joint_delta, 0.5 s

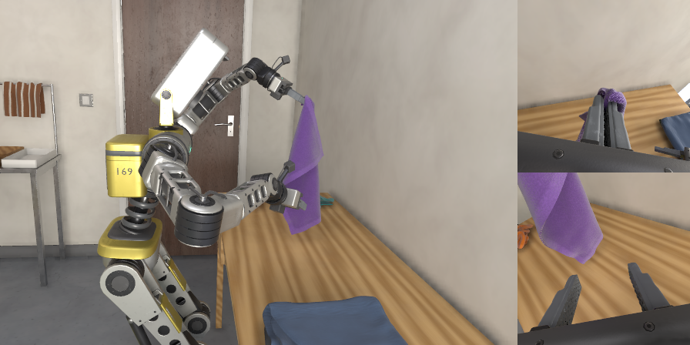R joints 65 72 -72 134 -116 30 -162, 425 -113 992, 55 69 -47, 79 -62 1, 60. L joints 138 47 -96 108 88 -61 48, 491 112 1286, 81 -35 -47, -39 -92 0, 3. Torso joints 376. Base. Camera 167 -1209 1363, 13 96 -24, 99 -12 5

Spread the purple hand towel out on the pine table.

L500501500500500500499498 B500500500
